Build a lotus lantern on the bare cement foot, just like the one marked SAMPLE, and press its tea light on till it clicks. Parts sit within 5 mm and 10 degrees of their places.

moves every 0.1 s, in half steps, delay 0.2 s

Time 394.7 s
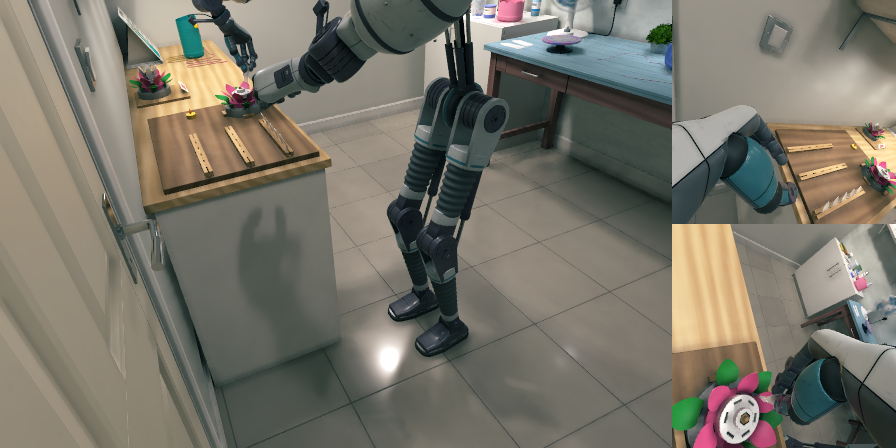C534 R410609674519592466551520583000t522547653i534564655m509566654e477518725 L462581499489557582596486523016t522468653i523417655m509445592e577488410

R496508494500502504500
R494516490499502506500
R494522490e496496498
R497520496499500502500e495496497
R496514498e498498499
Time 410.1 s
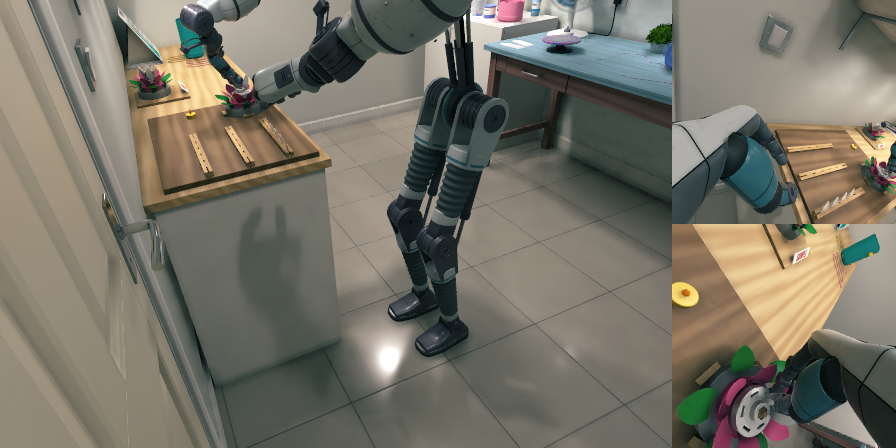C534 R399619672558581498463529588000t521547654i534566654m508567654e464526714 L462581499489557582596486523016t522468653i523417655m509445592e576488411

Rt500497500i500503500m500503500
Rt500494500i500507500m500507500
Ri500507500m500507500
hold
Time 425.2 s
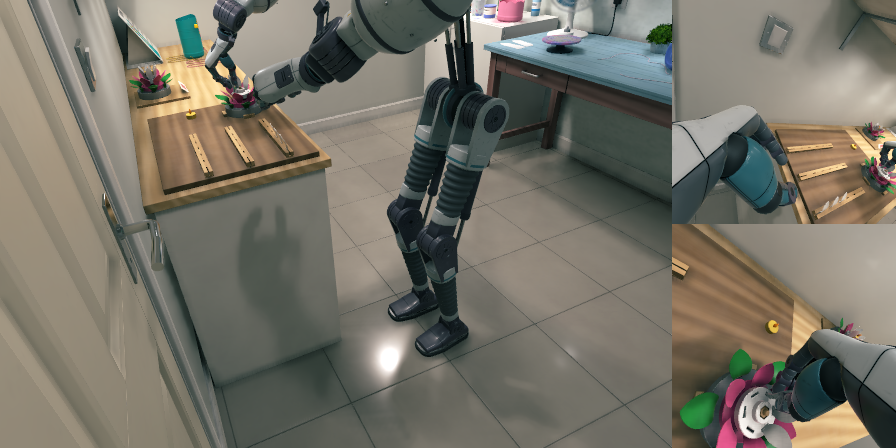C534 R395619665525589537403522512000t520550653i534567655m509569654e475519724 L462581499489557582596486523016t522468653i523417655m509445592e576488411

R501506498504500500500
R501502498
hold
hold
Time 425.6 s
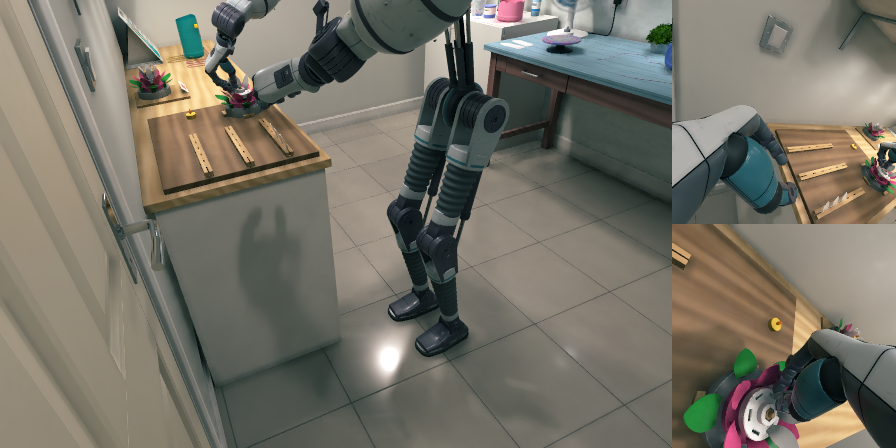C534 R395621665526587542403522513000t521550653i534567655m509569654e473521722 L462581499489557582596486523016t522468653i523417655m509445592e576488411

hold
Rt501503499i500498499m500498499
Rt501500500i500499500m500499500
Rt500499500i500501500m500501500
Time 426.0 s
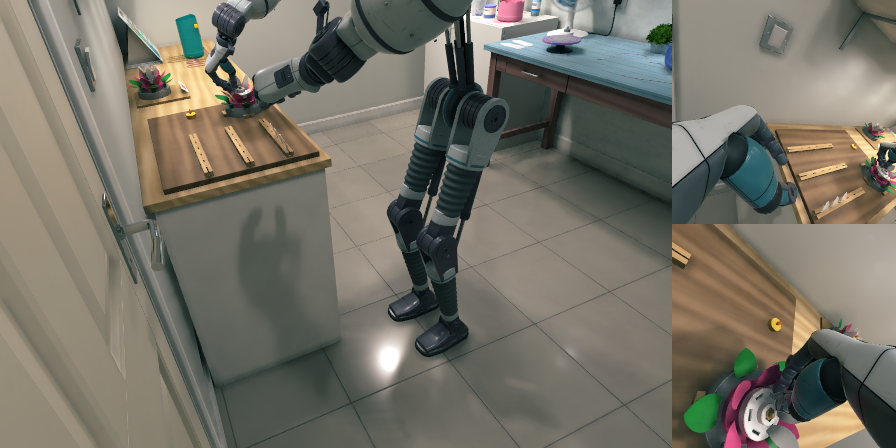C534 R395621665526587542403522513000t521550653i534567655m509569654e473521722 L462581499489557582596486523016t522468653i523417655m509445592e576488411

hold
Rt500499500i500502500m500502500
Rm500502500
Rt500495500i500505500m500505500
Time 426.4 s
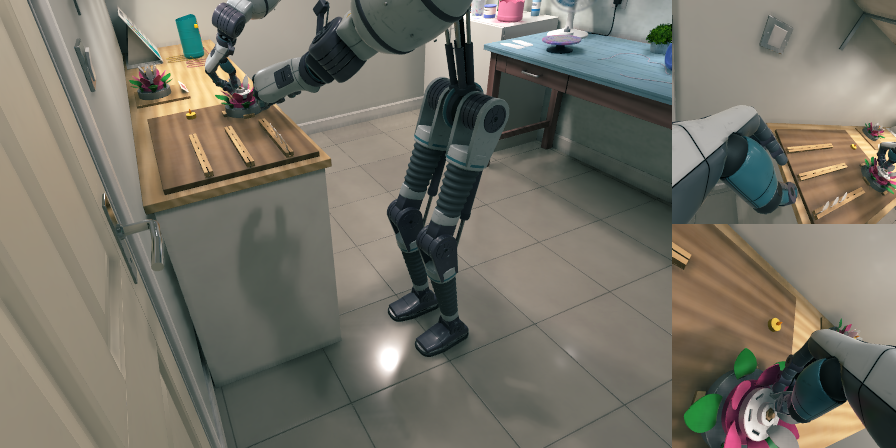C534 R395621664526587542403522513001t520548654i534568655m510570654e473521722 L462581499489557582596486523016t522468653i523417655m509445592e577488411

Rt501492500i500507500m500507500
Rm500505500
Ri500503500m500501500
Rt501496500
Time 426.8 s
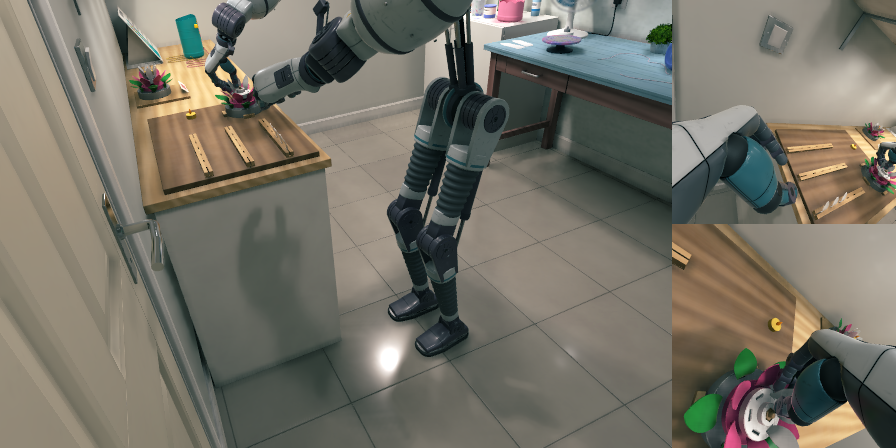C534 R395621664526587542403522513011t521544653i534574655m510576654e473521722 L462581499489557582596486523016t522468653i523417655m509445592e577488411

Rt501496500
Rt501495500
Rt501495501
Rt500495501
Rt500495502
Rt500494502
R501498498
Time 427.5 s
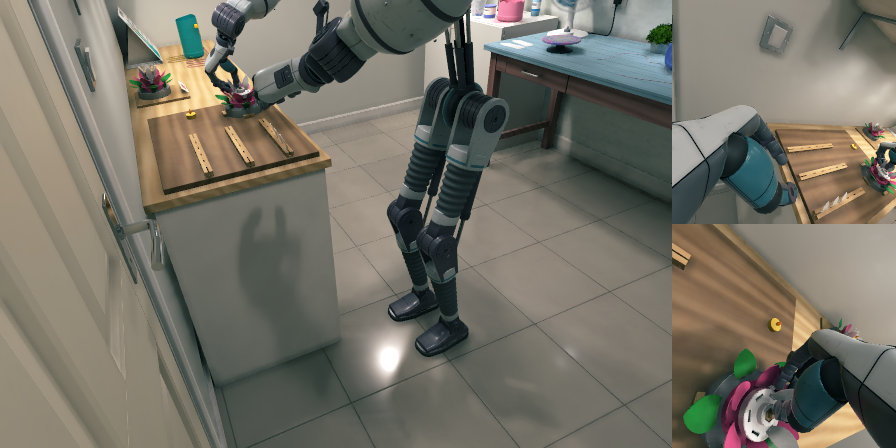C534 R395621664526587542403522513014t521542653i534576655m510576654e473521722 L462581499489557582596486523016t522468653i523417655m509445592e577488411

R499492497
R497478492t500494501
R493460488t500495501
R495440478500498500500t500499500
R503424466501496498500t500503499
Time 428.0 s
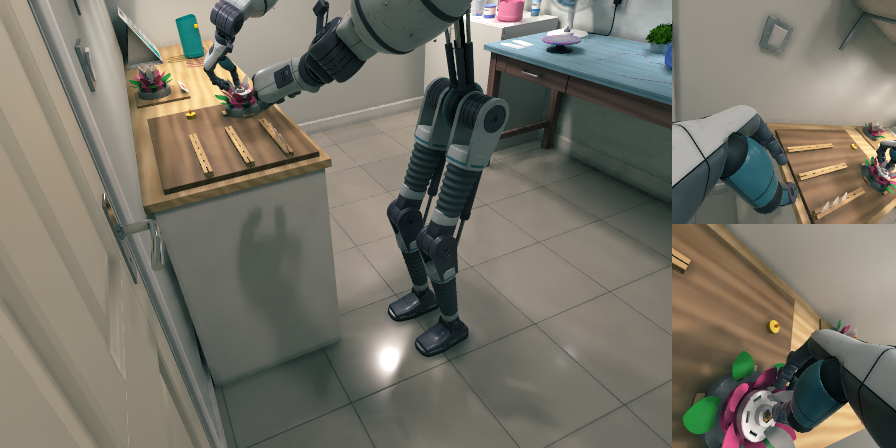C534 R394617663526587542403522513020t521536654i534576655m510576654e473520722 L462581499489557582596486523016t522468653i523417655m509445592e576488411

R521426448502492496500t500504499
R539440425503486495500e480494486
R554460404504482493500
R561480390504478491500
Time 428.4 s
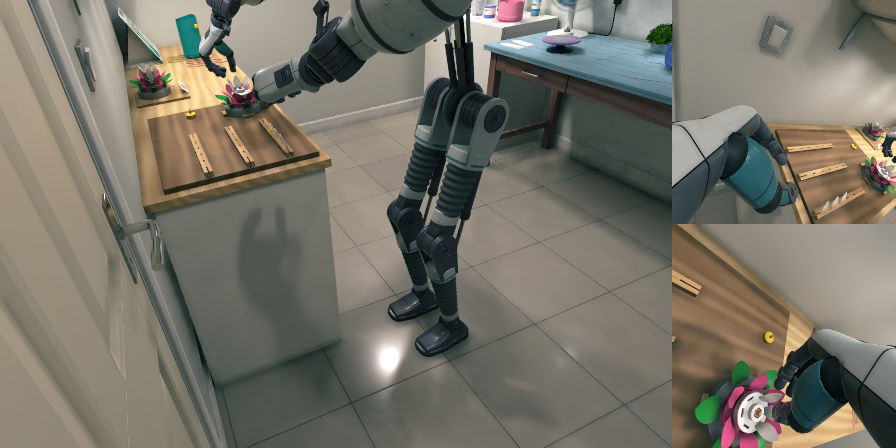C534 R398603653525587543403524507017t522539653i534576655m510576654e471519721 L462581499489557582596486523016t522468653i523417655m509445592e576488411

R566496383505478489500
R564502382505478489500
R564502382504476491500e435530433
R567502381504476491500e431528424
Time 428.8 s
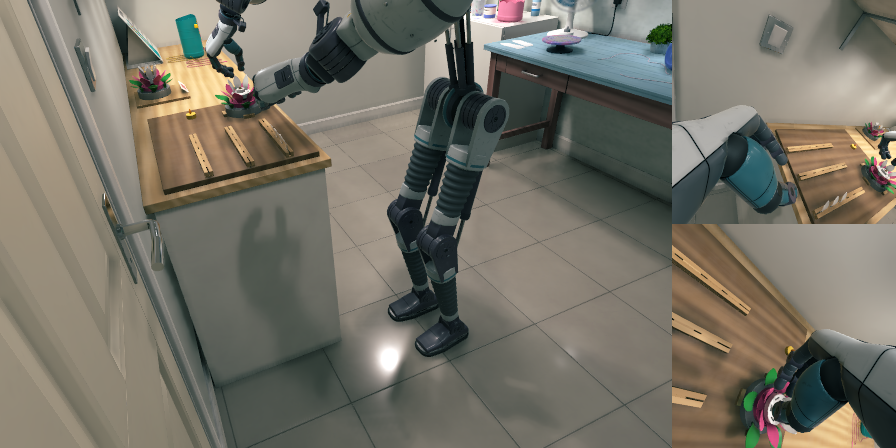C534 R411600630522584550405529493016t522539653i534576655m510576654e461524712 L462581499489557582596486523016t522468653i523417655m509445592e576488411

R569500382504478491500e430532415
R569502382506478492500e431538404
R565504385506478492500e433538396
R564510387506478492500e438540390
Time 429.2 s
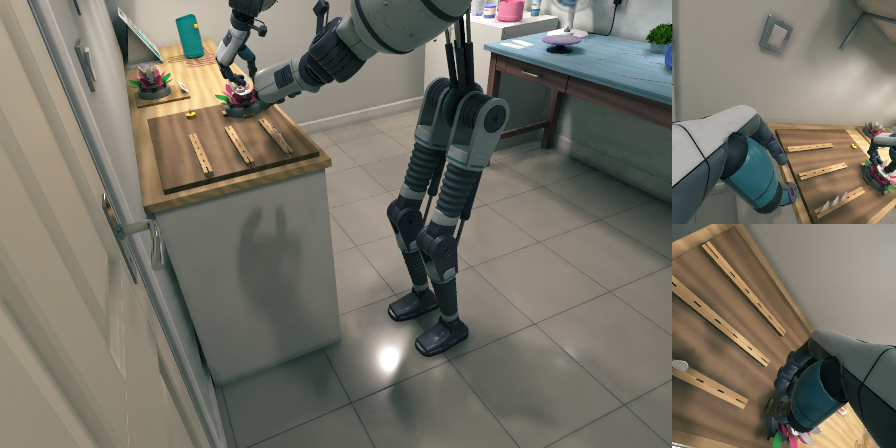C534 R425600605517581556409535478016t522539653i534576655m510576654e447530695 L462581499489557582596486523016t522468653i523417655m509445592e576488411

R558530399506480492500e451544396
R546554420504484495500e467546413
R529584450502490496500e487550440
R515606478e502552470
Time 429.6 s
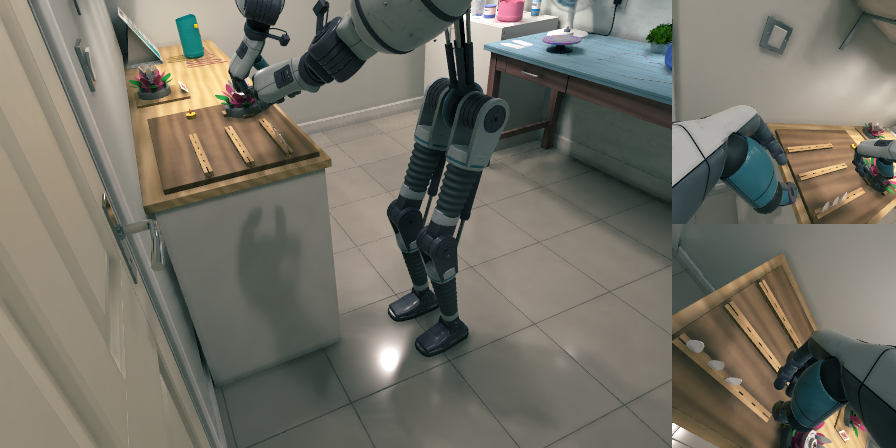C534 R436605585512578562414540467016t522539653i534576655m510576654e436539674 L462581499489557582596486523016t522468653i523417655m509445592e576488411

R503598495e510542489
R499576502e511530496
R497542501
R502520501
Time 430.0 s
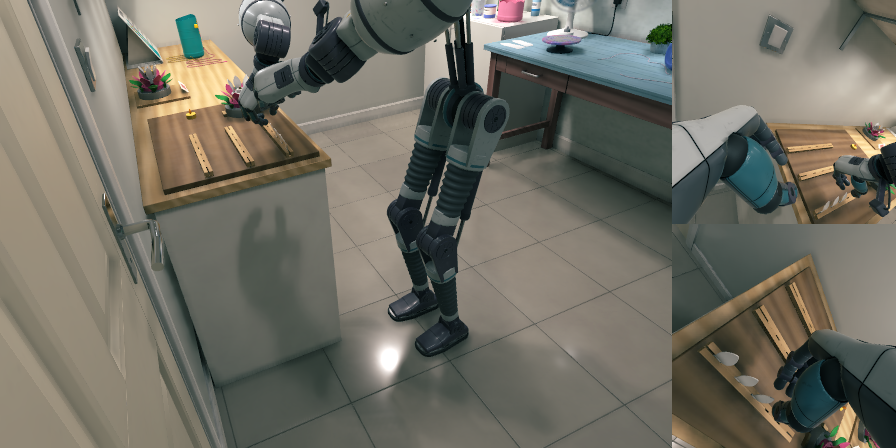C534 R438624582512577563415541466016t522539653i534576655m510576654e437548669 L462581499489557582596486523016t522468653i523417655m509445592e576488411

R502506501500500500500
hold
hold
R500504504
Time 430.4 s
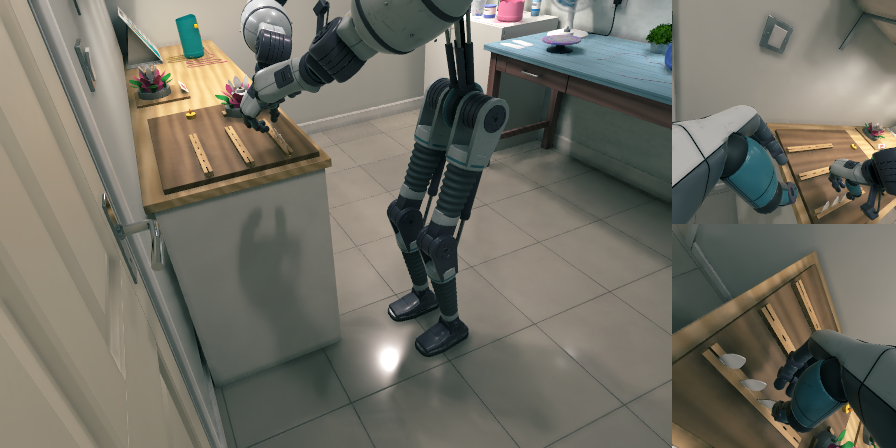C534 R438627582512577562415541466016t522539653i534576655m510576654e437549669 L462581499489557582596486523016t522468653i523417655m509445592e577488411

R503508508
R504516515500498500500
R505522518
R504524520
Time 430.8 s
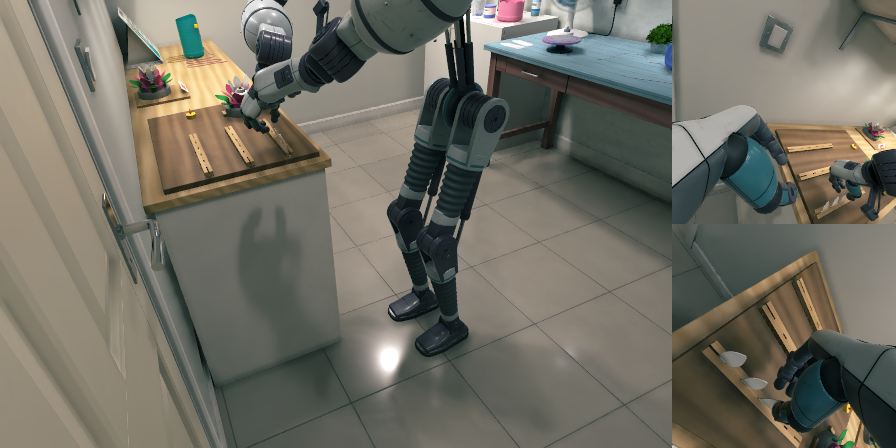C534 R439629583512577562416541465016t522539653i534576655m510576654e438549670 L462581499489557582596486523016t522468653i523417655m509445592e577488411

R503522517
R501516512
R501510507
hold
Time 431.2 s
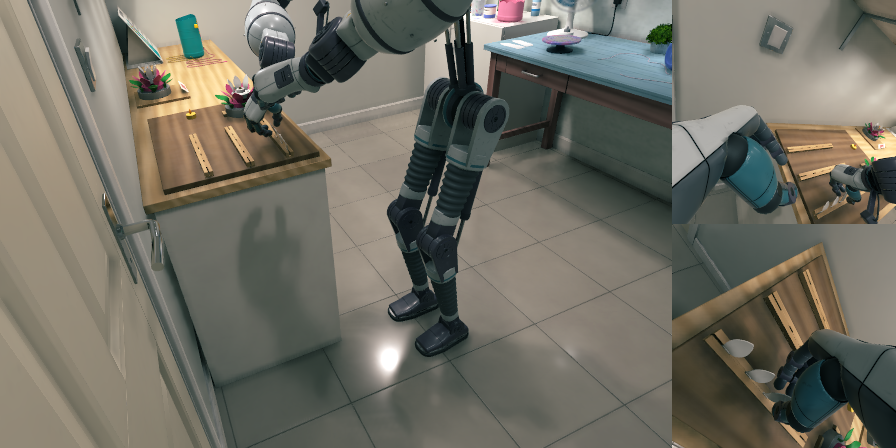C534 R439633587512577563416541465016t522539653i534576655m510576654e440551673 L462581499489557582596486523016t522468653i523417655m509445592e577488411

hold
Rt500501500i500498500m499498500
Rt500505500i500495500m499495500
Ri500495500m500495500
Rt500505500i500494500m500495500
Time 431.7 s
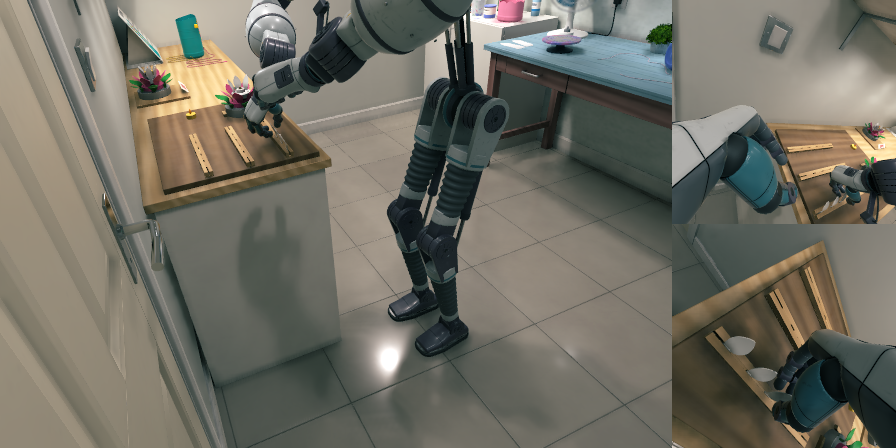C534 R439633587512577562416541465013t522541653i534574655m509574654e440551673 L462581499489557582596486523016t522468653i523417655m509445592e577488411

Rt500504500i500494500m500495500
Rt500504500i500494500m500495500
Rt500504500m500496500
Rt500501500m500500499
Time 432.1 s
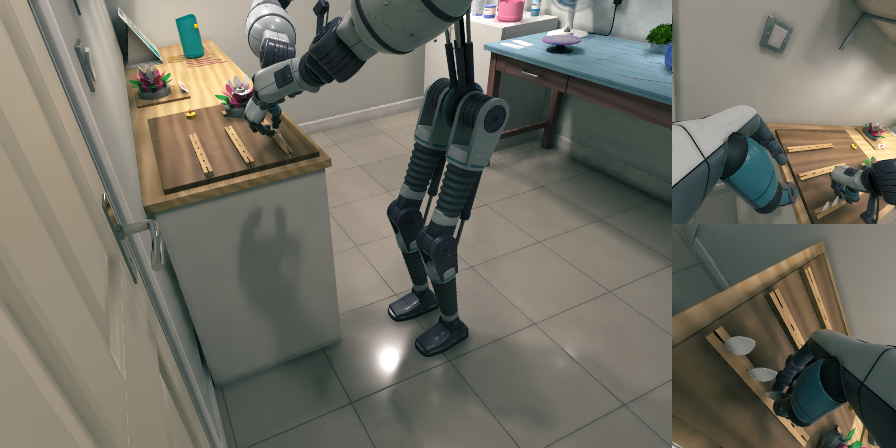C534 R440634587512577562416541465000t522546653i534567655m509567655e440551673 L462581499489557582596486523016t522468653i523417655m509445592e576488411

Rt500504499i499497499m500499499
Rt500506498
Rt500507497i499495498m500497499
Rt500507498
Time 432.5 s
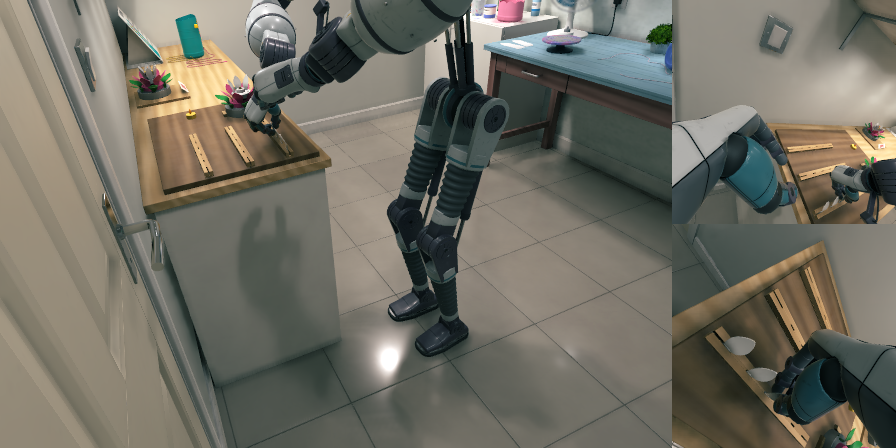C534 R439633587512577562416541465000t522547653i534566655m509566654e440551673 L462581499489557582596486523016t522468653i523417655m509445592e576488411

R500498500
R500492500
R500486500
R500482500
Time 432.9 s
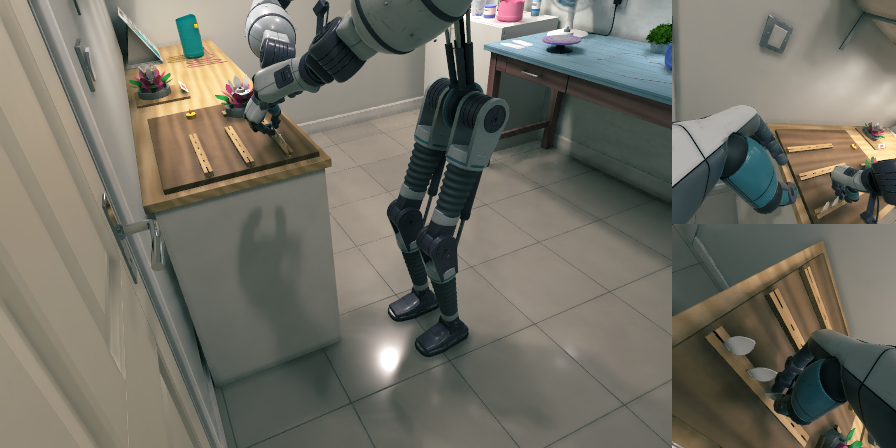C534 R439633587512577562416541465000t522547653i534565655m509565654e440551673 L462581499489557582596486523016t522468653i523417655m509445592e576488411

R500472500
R498458499
R498440499e491470505
R500430500e490466506
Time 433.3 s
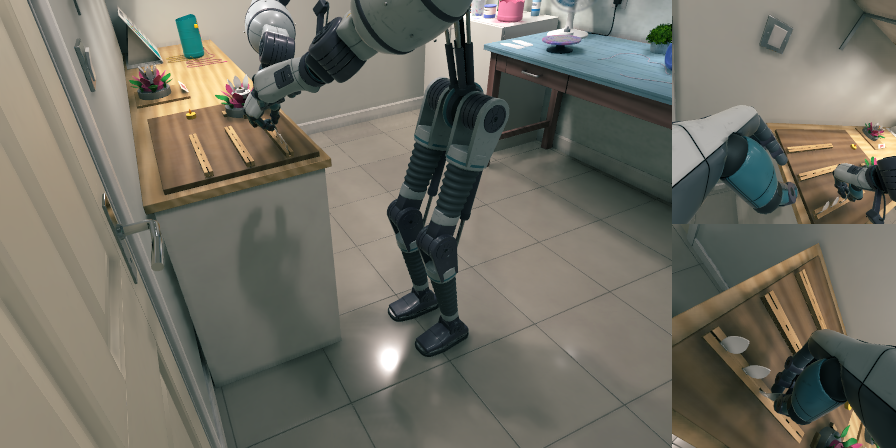C534 R439627587511577562416541465000t521548653i534565655m509566654e440548674 L462581499489557582596486523016t522468653i523417655m509445592e577488411

R500436500e493470505
R502454501e494482504
R500474500
hold
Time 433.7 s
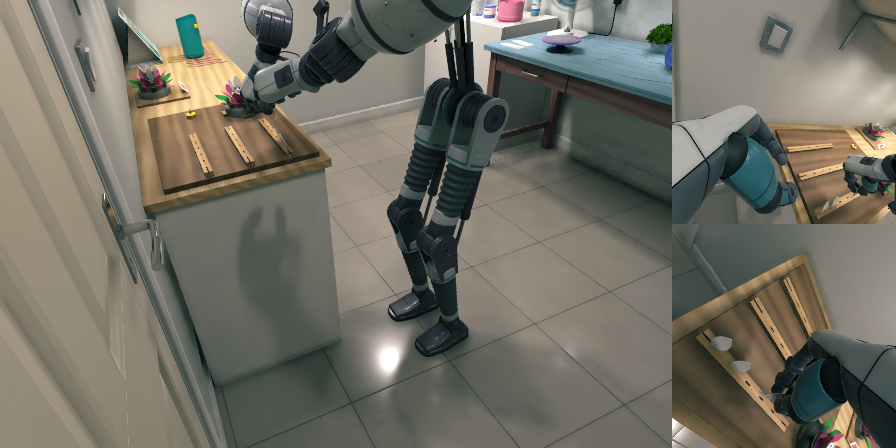C534 R439614587511578562416540465000t521548653i534565655m509566654e438542675 L462581499489557582596486523016t522468653i523417655m509445592e577488411

hold
hold
R498484504
R496464509498498499500t502506498i499497499
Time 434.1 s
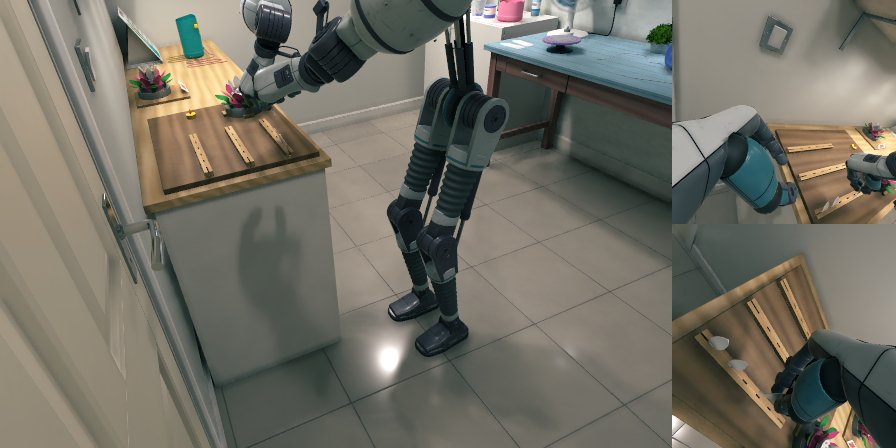C534 R439613587512577562416541465000t521548653i534565655m509566654e438542675 L462581499489557582596486523016t522468653i523417655m509445592e576488411

R482446527498494499500
R471440550497490501500
R456452576496486500500
R445470593494482499500e565440617
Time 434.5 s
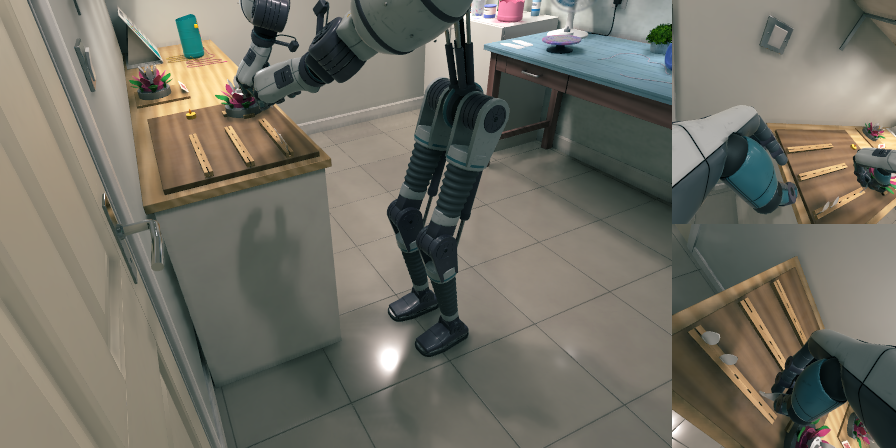C534 R436604592509578562417541461000t522548653i534565655m509566654e440536683 L462581498489557582596486523016t522468653i523417655m509445592e577488410

R437486605494480499500e581442622
R436494607493480501500e590448616
R436500609493478501500e597450607
R435500606493478501500
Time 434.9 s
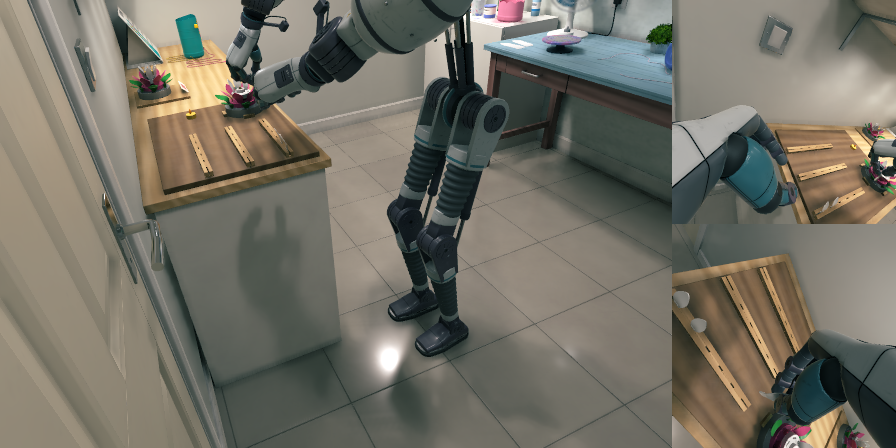C534 R423600613501581559424539448000t522548653i534565655m509566654e455525707 L462581499489557582596486523016t522468653i523417655m509445592e577488410

R434498608493478501500
R436500609493478501500
R435500611493478501500
R437506605494480499500
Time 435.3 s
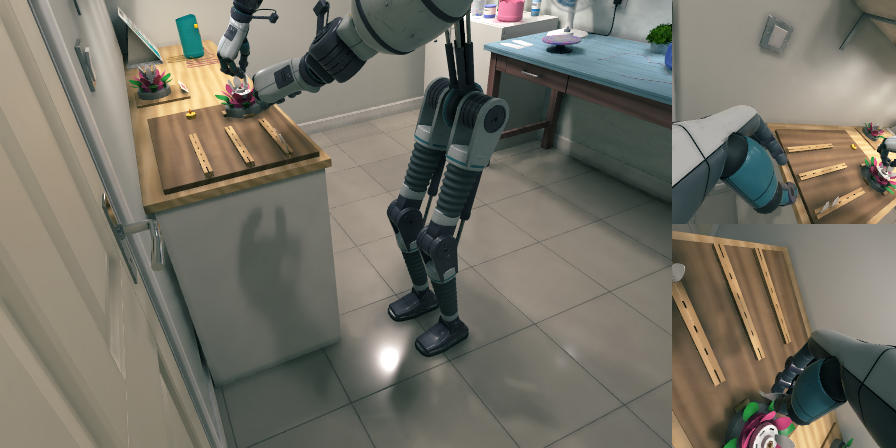C534 R410600635491583555433536435000t522548653i534565655m509566654e475516724 L462581499489557582596486523016t522468653i523417655m509445592e577488410

R443520593494482499500
R453536573494486499500
R471542546496490500500
R484538523
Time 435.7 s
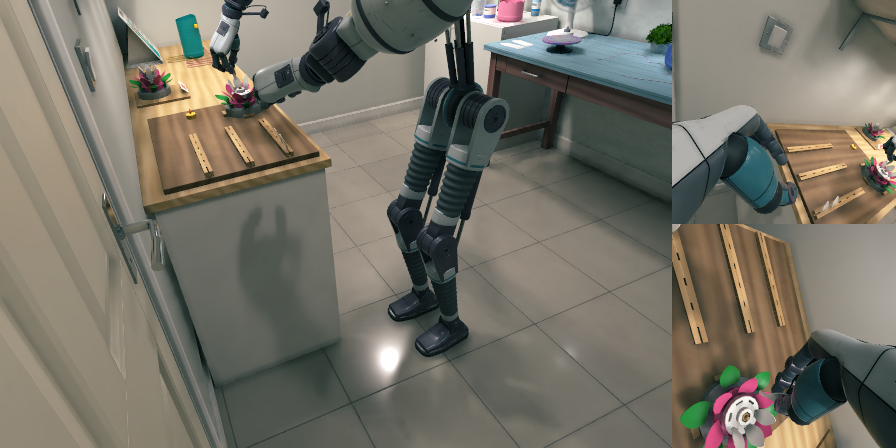C534 R398604654485585550442534426000t522548653i534565655m509566654e486511731 L463581499489557582596486523016t522468653i523417655m509445592e577488411

R495522506
hold
hold
hold
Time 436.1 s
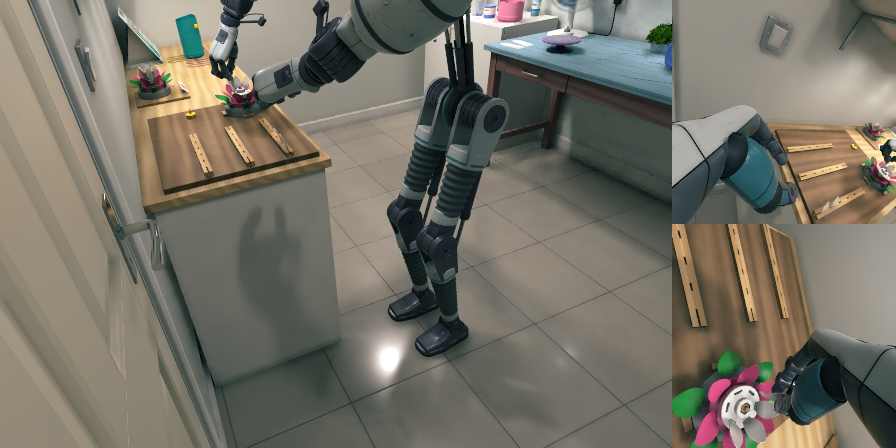C534 R396609657484586549444533424000t522548653i534565655m509566654e486511731 L462581499489557582596486523016t522468653i523417655m509445592e577488411

R503510504497498496500
R505520509495498496500
R505524507
R503522504
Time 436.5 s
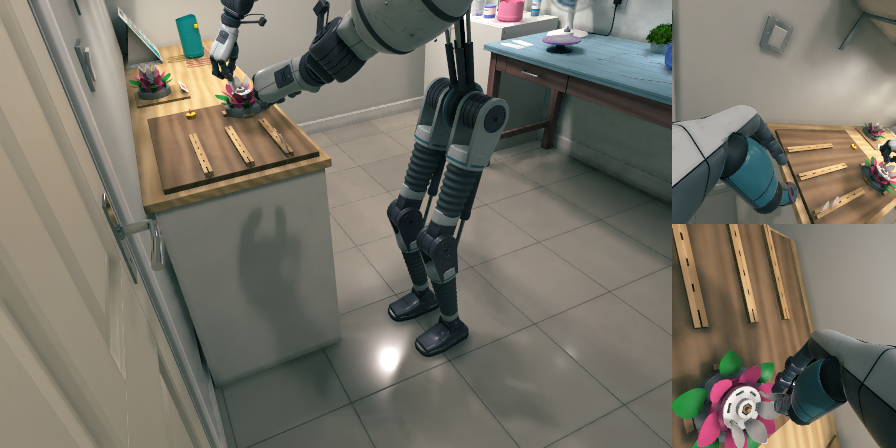C534 R396611657485587547445533423000t522548653i534565655m509566654e487511731 L462581499489557582596486523016t522468653i523417655m509445592e577488411

R500516500
R498512499
R497508501
R496506503i499497499m499496498
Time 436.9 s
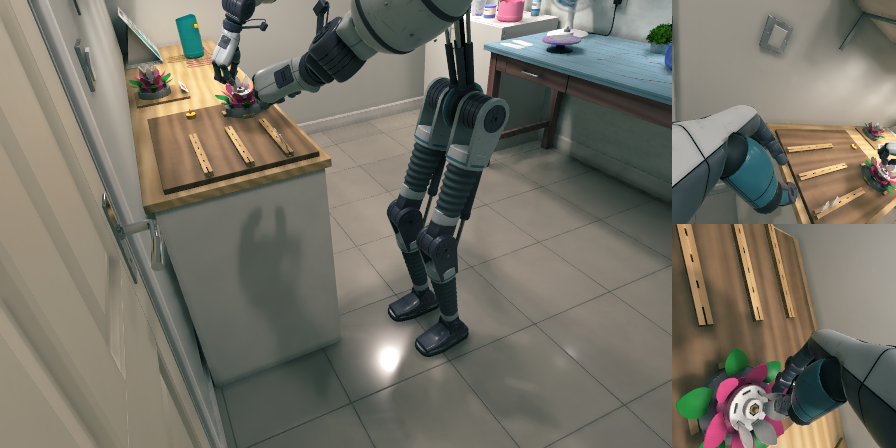C534 R397614658486587547445533423000t522548653i534565655m509566654e486512731 L462581499489557582596486523016t522468653i523417655m509445592e577488411

R496504505
R496506503
R503508499504498506500
R507508495508500511500
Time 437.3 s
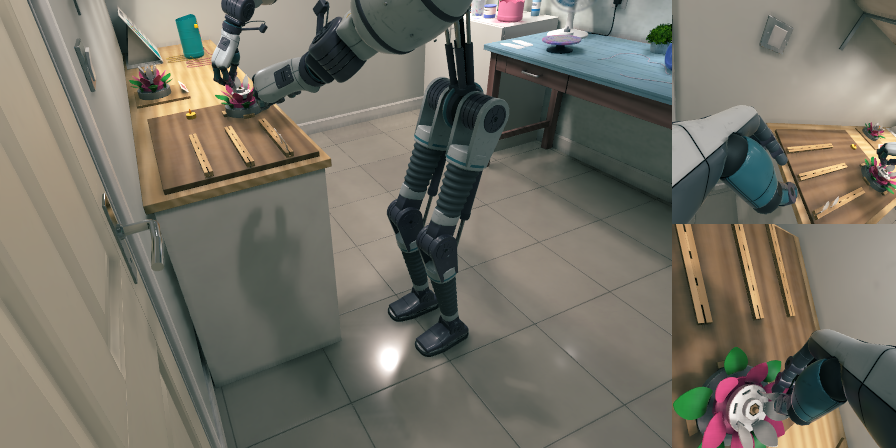C534 R396616658486587547445533423000t522547653i534565655m509565654e486512731 L462581499489557582596486523016t522468653i523417655m509445592e577488411

R510508494509500513500
R508510493509500513500
R507512495506500510500
R505512498504500506500
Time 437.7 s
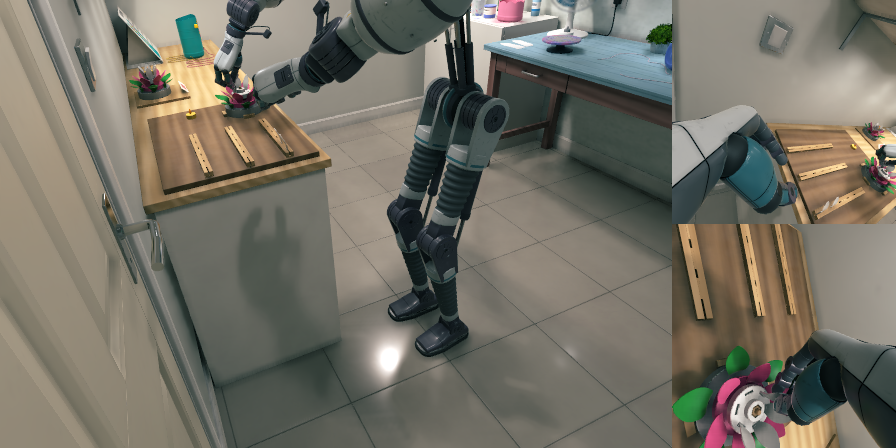C534 R397617657478583552443532425000t522547653i534565655m509565654e485513730 L462581499489557582596486523016t522468653i523417655m509445592e576488411

R503506499
hold
hold
hold
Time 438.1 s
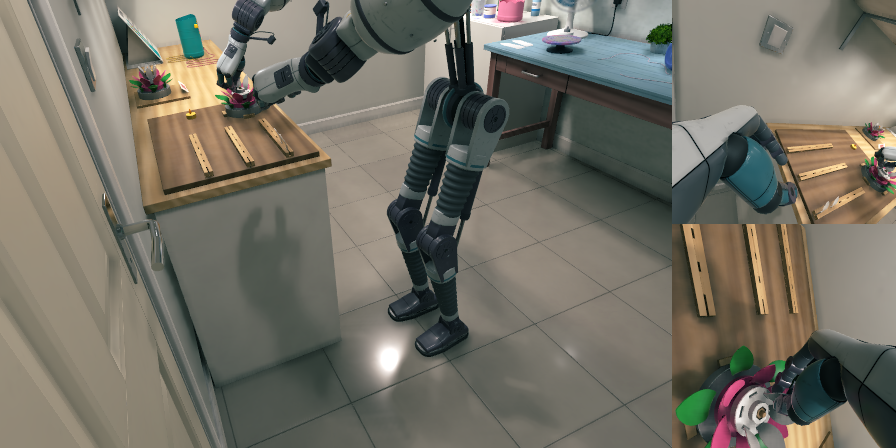C534 R398619657476581553442532425000t522547653i534565655m509565654e485513730 L462581499489557582596486523016t522468653i523417655m509445592e576488411

Rt500503499i500498499m500499499
Rt501500500i500499500m500499500
Rt500499500i500501500m500501500
Rm500501500
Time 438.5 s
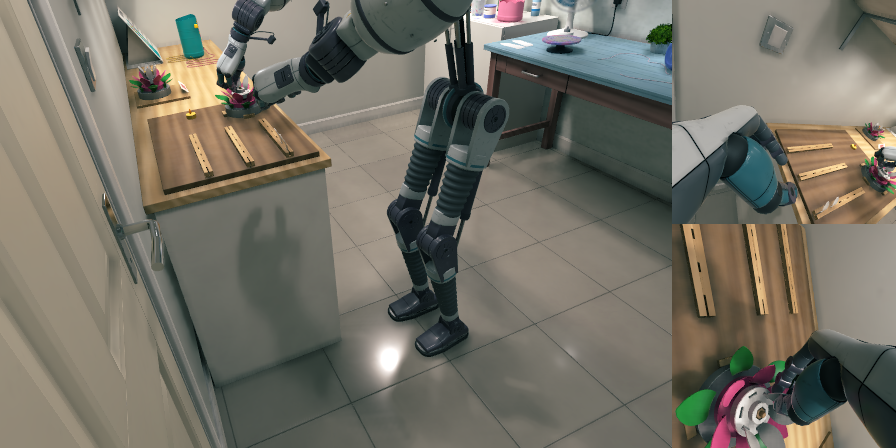C534 R398619657476581553442532425000t522547653i534565655m509565654e485513730 L462581499489557582596486523016t522468653i523417655m509445592e577488411

Rt500499500i500502500m500502500
hold
Rt500495500i500505500m500505500
Rt500493500i500510500m500508500
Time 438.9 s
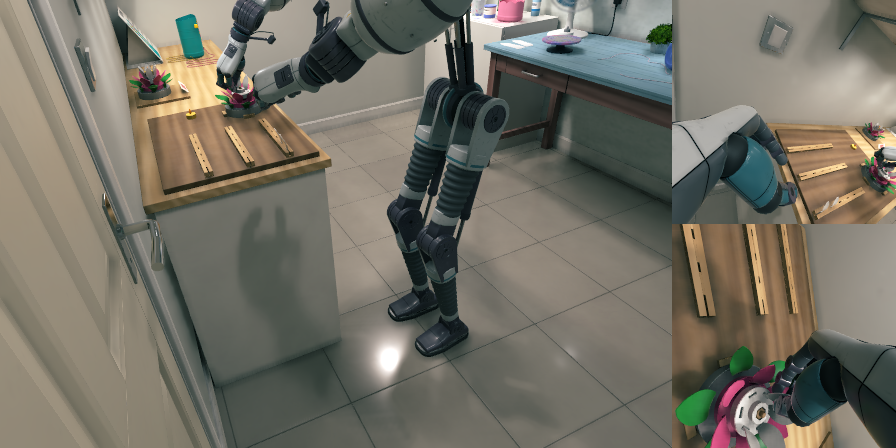C534 R398619657476581553442532425002t522545653i534567655m509567654e485513730 L462581499489557582596486523016t522468653i523417655m509445592e577488411

Rt500495500i500508500
Rt500498500
Rm500502501
hold
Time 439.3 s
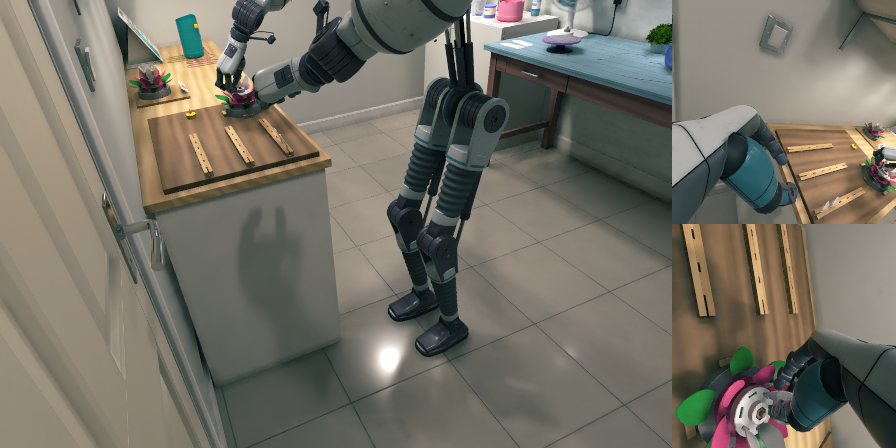C534 R398619657476581553442532425016t522539653i534576655m509575654e485513730 L462581499489557582596486523016t522468653i523417655m509445592e577488411

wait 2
R502494496
R504486491
R505470485
R509454478502500501500
R518438464503504499500
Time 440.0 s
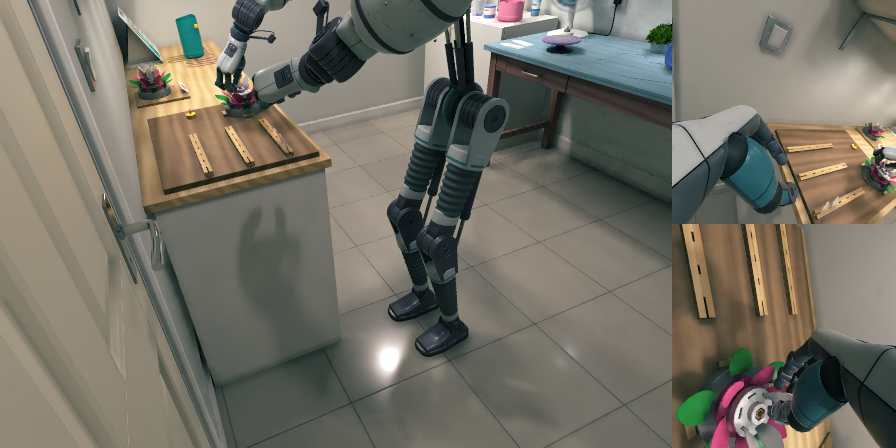C534 R398617656476581553442532425016t522539653i534576655m509576655e485513730 L462581499489557582596486523016t522468653i523417655m509445592e576488411

R528432447501508498500
R540442424501512498500
R548458403504516497500
R555480389504520497500e415534445
